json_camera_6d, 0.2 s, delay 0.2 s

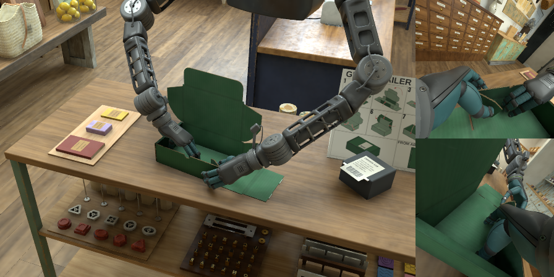R -83 62 1531, 2 82 57, 88 26 -40, 92, tips 16 -8 124, 21 96 127, 5 103 125, -12 102 122. L 12 98 1426, -58 12 80, 65 -53 55, 42, tips 15 -18 124, 21 -75 126, 4 -75 125, -12 -75 122. Base. Camera 1776, 1 -82 -57
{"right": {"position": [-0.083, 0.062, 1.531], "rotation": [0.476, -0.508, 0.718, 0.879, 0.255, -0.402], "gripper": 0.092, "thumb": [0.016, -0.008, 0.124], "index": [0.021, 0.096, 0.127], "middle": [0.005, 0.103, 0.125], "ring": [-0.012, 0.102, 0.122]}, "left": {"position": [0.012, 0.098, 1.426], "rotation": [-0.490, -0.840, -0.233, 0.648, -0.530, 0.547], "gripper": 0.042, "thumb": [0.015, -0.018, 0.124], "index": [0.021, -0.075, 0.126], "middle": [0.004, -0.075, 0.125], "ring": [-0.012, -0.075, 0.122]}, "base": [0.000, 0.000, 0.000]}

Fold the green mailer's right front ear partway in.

{"right": {"position": [-0.083, 0.069, 1.543], "rotation": [0.474, -0.515, 0.714, 0.880, 0.254, -0.401], "gripper": 0.077, "thumb": [0.016, 0.007, 0.126], "index": [0.021, 0.093, 0.127], "middle": [0.004, 0.098, 0.126], "ring": [-0.012, 0.102, 0.122]}, "left": {"position": [0.009, 0.098, 1.426], "rotation": [-0.492, -0.839, -0.234, 0.647, -0.532, 0.547], "gripper": 0.040, "thumb": [0.016, -0.019, 0.124], "index": [0.021, -0.075, 0.126], "middle": [0.004, -0.074, 0.125], "ring": [-0.012, -0.076, 0.122]}, "base": [0.000, 0.000, 0.001]}
